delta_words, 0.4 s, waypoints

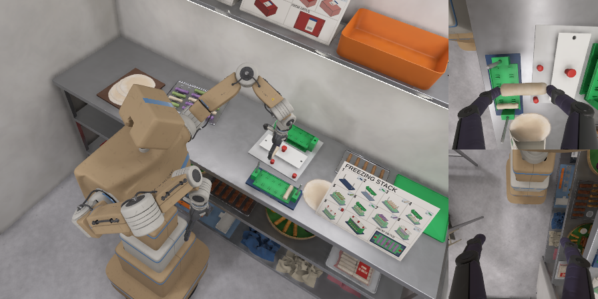R 7 1172 575, 0 100 0, 53 0 85, 126, tips 0 -74 146, 0 74 147. L 356 1238 998, 0 100 0, 53 0 85, 76, tips 0 47 146, 0 -46 147. Base. Camera 1414, 7 78 62, 100 -9 0

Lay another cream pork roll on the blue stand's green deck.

R right 0 tipaway 0 L right 0 close 15t500496500i500505500 B571456500
